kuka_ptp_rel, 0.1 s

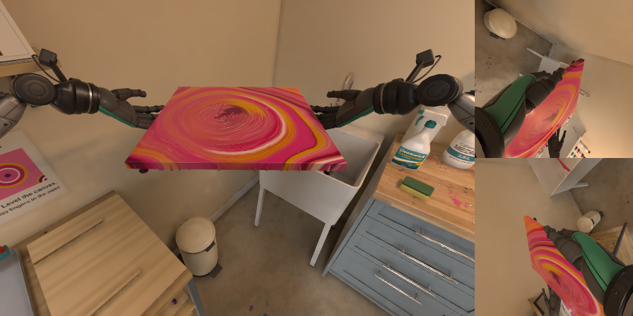R joints 48 63 -33 106 90 -48 139, 571 -190 489, 51 85 14, 43 -11 -90, 15, tips 69 88 87, 30 114 118, 6 122 125, -19 114 119, -42 97 103. L joints 43 58 -25 105 87 -53 136, 571 193 488, 50 -86 13, -43 -11 90, 16, tips 69 -87 87, 30 -114 118, 5 -121 125, -19 -115 119, -43 -97 103. Torso joints 443. Base. Head 0 38. Camera 89 0 665, 79 0 -62, 0 -100 0

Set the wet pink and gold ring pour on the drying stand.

R: PTP_REL {A1 0.08, A2 -0.09, A3 -0.07, A4 0.00, A5 -0.13, A6 -0.04, A7 0.10}
R: GRIP(14.2)
L: PTP_REL {A1 -0.05, A2 0.02, A3 0.05, A4 -0.07, A5 0.10, A6 0.01, A7 -0.12}
L: GRIP(14.2)
SET_base({forward -3.2, left 2.5, turn_left 0.30})
